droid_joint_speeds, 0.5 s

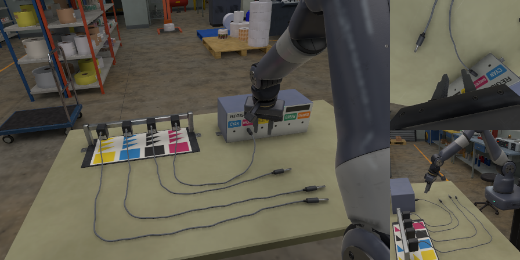R joints 4 44 81 -14 38 37, 608 -66 106, 27 -16 -95, 52 85 0, 32. Torso joints 544. Base. Camera -51 247 545, 85 -11 -52, -16 -99 -5

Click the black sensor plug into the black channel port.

[-0.03, -0.09, 0.27, -0.28, 0.02, 0.97, 0.70, 0.000, 0.000, 0.000, 0.000]
